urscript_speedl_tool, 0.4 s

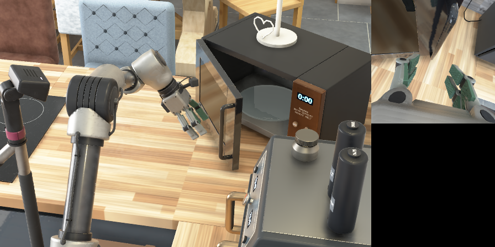R 39 1074 1581, 58 81 -6, -10 0 -99, 71. Camera 1249, 0 56 83, 100 0 0

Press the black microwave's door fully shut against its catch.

speedl(in_tool([0.002, -0.002, 0.161, -0.01, 0.00, -0.01]), a=5)
rq_move(159)
